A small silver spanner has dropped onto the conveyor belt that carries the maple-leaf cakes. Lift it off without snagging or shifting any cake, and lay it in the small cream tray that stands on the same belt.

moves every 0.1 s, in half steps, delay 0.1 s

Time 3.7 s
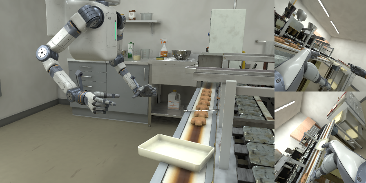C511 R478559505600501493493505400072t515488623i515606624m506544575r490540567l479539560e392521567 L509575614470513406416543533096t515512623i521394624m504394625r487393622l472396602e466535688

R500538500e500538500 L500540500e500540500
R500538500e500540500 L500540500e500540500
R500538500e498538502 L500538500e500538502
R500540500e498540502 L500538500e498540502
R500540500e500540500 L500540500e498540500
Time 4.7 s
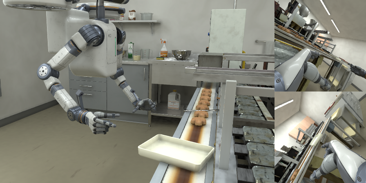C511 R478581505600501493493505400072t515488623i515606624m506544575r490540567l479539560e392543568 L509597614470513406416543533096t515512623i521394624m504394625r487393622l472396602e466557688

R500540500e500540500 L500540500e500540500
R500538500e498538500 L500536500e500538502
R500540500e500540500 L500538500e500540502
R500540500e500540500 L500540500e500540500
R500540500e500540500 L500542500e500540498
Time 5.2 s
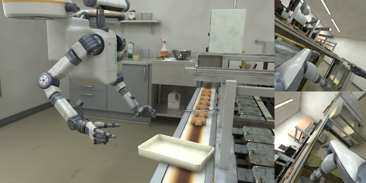C511 R478592505600501493493505400072t515488623i515606624m506544575r490540567l479539560e392554567 L509608614470513406416543533096t515512623i521394624m504394625r487393622l472396602e466568688

R500538500e500540500 L500540500e500540500
R500540500e500540502 L500540500e500540502
R500538500e498540502 L500538500e500540502
R500536500e498538502 L500536500e496540504
R500530500e494536504 L500530500e494536508
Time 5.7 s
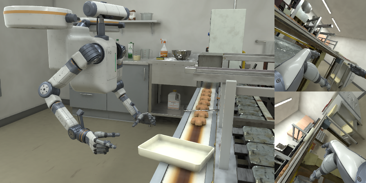C511 R478602505600501493493505400072t515488623i515606624m506544575r490540567l479539560e392565568 L509619614470513406416543533096t515512623i521394624m504394625r487393622l472396602e466579688

R498522500e496526502 L500522500e496528506
R500516500e498518500 L500516500e500518502
R500510500e502510500 L500510500e500508498
hold
hold
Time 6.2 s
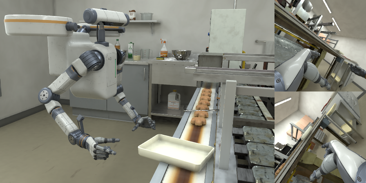C511 R478607506600501493493505400072t515488623i515606624m506544575r490540567l479539560e392569568 L509624614470513406416543533096t515512623i521394624m504394625r487393622l472396602e465583689

R512494506492496506500t500502501i500498501
R528486511482492512500t500512502i500489502
R540478517474488517500t500512501i500488501
R549470521468484519500t500512501i500490500
R557466525465482523500t500507500i500495497
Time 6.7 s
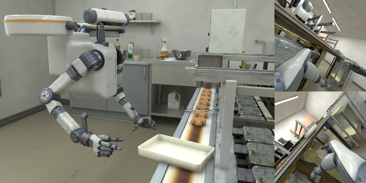C511 R485603509599510500501490400055t515498625i515593627m506544575r490540567l479539560e392570568 L509624614470513406416543533096t515512623i521394624m504394625r487393622l472396602e465583689

R563466526461480523500i500491488
R567464528459480523500t500501497i501488482
R565466530461480521500t500505493i501490485
R565464532458480519500t501511485i501491493
R565464530458480519500t501510484i501491499
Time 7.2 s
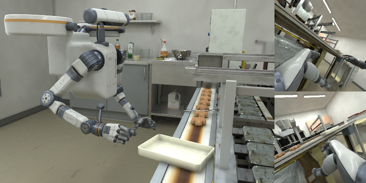C511 R502595517594533510524457413037t516508621i516577608m506544575r490540567l479539560e396574563 L509624614470513406416543533096t515512623i521394624m504394625r487393622l472396602e465583689

R565464532458480519500t500510489i500495500
R563464534456478517500t500509495i500496500
R559466532458478515500t500505499
R557468533458478515500t500502499i501493498m500500498r500500498l500500499
R555468535458476515500t500499500i500499500m501500500r500500499l500499500
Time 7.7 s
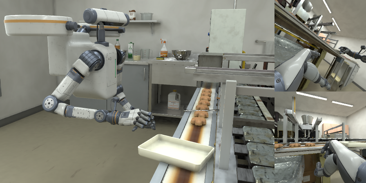C511 R519586526584553510548434443019t516522607i517568608m506544574r490540567l479539560e403576550 L509624614470513406416543533096t515512623i521394624m504394625r487393622l472396602e465583689

R553468535458476515500t501504500m500500501
R549472535458476513500t501506499i501496499m500500499r500500499l500500499
R547472535458474511500t501503500i500501500m499500500r500500501l500501500
R543476531458474511500r500500501
R541476531458474511500m500500501l500500501
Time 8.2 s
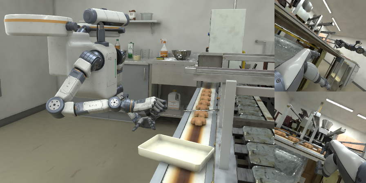C511 R533578535575566504566426485013t517526606i518566607m506544574r490540566l479539559e416571527 L509624614470513406416543533096t515512623i521394624m504394625r487393622l472396602e465583689

R539478531460472511500
R539480529460472511500
R535482525460472511500
R533482525460472511500e567440452
R533484523462470511500e563454468
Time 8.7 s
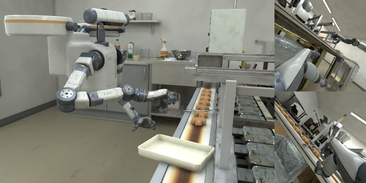C511 R543573542567574494572438531015t517525606i517568607m506544574r490540566l478539560e434554508 L509624614470513406416543533096t515512623i521394624m504394625r487393622l472396602e465583689

R533484523462468511500e563460478
R533482523462468511500e566460484
R531482521464468513500e564466490
R529482521464466513500
R527482521466466513500
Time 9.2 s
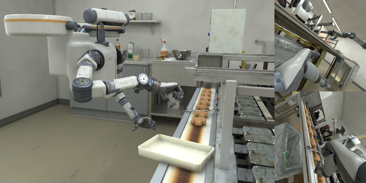C511 R551569548560579486563464569015t517525606i517568607m506544574r490540566l478539560e452545504 L509624614470513406416543533096t515512623i521394624m504394625r487393622l472396602e465583689

R525484521470468513500
R521486519472470513500
R516488514478476511500
R512490510484482508500
R506494506492490504500
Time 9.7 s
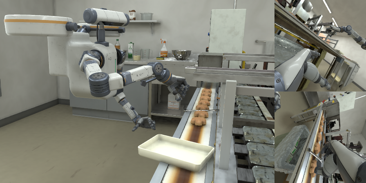C511 R557566552555582482544490589015t517525606i517568607m506544574r490540566l478539560e466541507 L509624614470513406416543533096t515512623i521394624m504394625r487393622l472396602e465583689

hold
hold
R506518504500500502500
R514536512500500506500
R526550515502498512500
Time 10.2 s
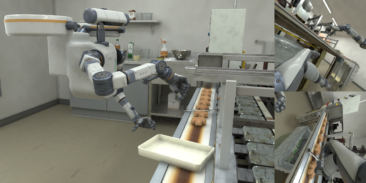C511 R558568553553583482541494591015t517525606i517568607m506544574r490540566l478539560e468542508 L509624614470513406416543533096t515512623i521394624m504394625r487393622l472396602e465583689

R534554517502496514500
R536550517502496514500
R532540513502498512500
R526528509502498508500
R520520505500498506500
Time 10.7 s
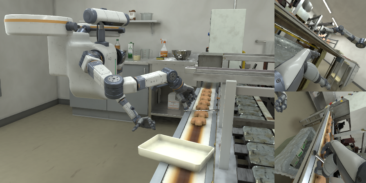C511 R567581558543589485539496592015t517525606i517568607m506544574r490540566l478539560e479546516 L509624614470513406416543533096t515512623i521394624m504394625r487393622l472396602e465583689

R512510502
hold
hold
hold
R502502500502500500500
R504504498
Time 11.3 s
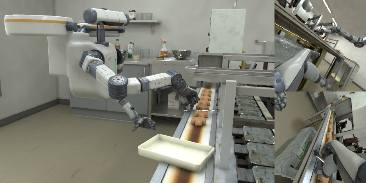C511 R568582558542590485539497592015t517525606i517568607m506544574r490540566l478539560e481546517 L509624614470513406416543533096t515512623i521394624m504394625r487393622l472396602e465583689

R506504500
R508504502500502500500
R508506502
R508506500
R508506500
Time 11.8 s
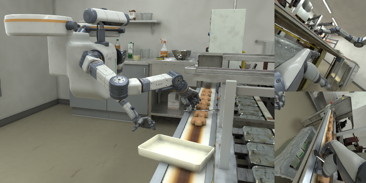C511 R570584558542590486540496592015t517525606i517568607m506544574r490540566l478539560e482547518 L509624614470513406416543533096t515512623i521394624m504394625r487393622l472396602e465583689

R508504500
R508506500
R500500500
R496500500
hold
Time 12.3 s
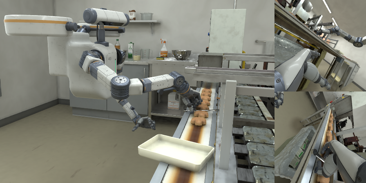C511 R571584558542590486540496592015t517526606i517568607m506544574r490540566l478539560e483547519 L509624614470513406416543533096t515512623i521394624m504394625r487393622l472396602e465583689

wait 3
R498498498
R498494496
R500492498
hold
R500500500
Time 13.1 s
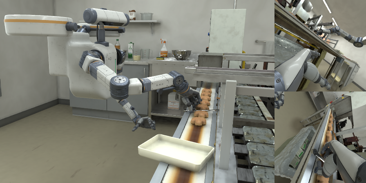C511 R571583558542590486540496592015t517526606i517568607m506544574r490540566l478539560e482546519 L509624614470513406416543533096t515512623i521394624m504394625r487393622l472396602e465583689

hold
Rt500505500i500496500
hold
Ri500495500
Rt500502500i500495500
Ri501495500
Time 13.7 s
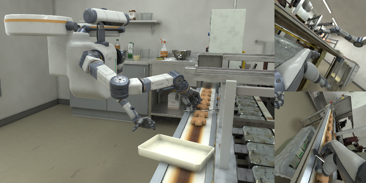C511 R571583558542590486540496592007t517531606i518563608m506544574r490540566l478539560e482546519 L509624614470513406416543533096t515512623i521394624m504394625r487393622l472396602e465583689

Rt500502500i501495500
Rt500503500i500495500
Rt500503500i500495500
Rt500500499i500499500
Rt501505497i501495497m500500499r500500498l501500499
Rt501511494i502490493m500500497r500500497l501500497
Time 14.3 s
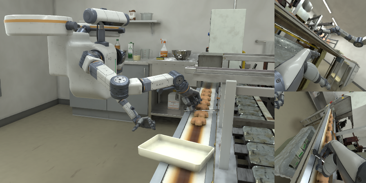C511 R571583558542590486540496592003t517532606i518557608m506544574r490540566l478539560e482546519 L509624614470513406416543533096t515512623i521394624m504394625r487393622l472396602e465583689

Rt502515492i503486491r500500497
Rm500500497r500500497l501500497
Rt502515493i503485492m500500497r500500497
Rm500500497r500500497l500500498
Rt502515492i503485491m500500497r500500497l500500498
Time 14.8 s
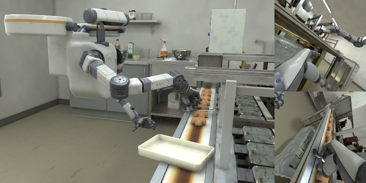C511 R571583558542590486540496592000t518535606i519556607m506544569r490540561l479539555e482546519 L509624614470513406416543533096t515512623i521394624m504394625r487393622l472396602e465583689

Rm500500497l500500498
Rm500500497r500501497l500501498
R500496500
R500490500m500500497l500501498
R498484502
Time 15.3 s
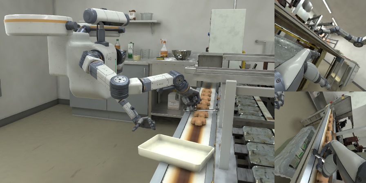C511 R571583558541590486540497592000t518535606i519555608m506544565r490540558l479540552e482546518 L509624614470513406416543533096t515512623i521394624m504394625r487393622l472396602e465583689

R494484504m500501498r500501499l500501499
R490486504t500513492i502489493
R490486502t500510494i501492496m500501501r499502500
Rt500507496i500496498m500500502l500500501
Rt500504497i500499500m500499503r500500502l501499502
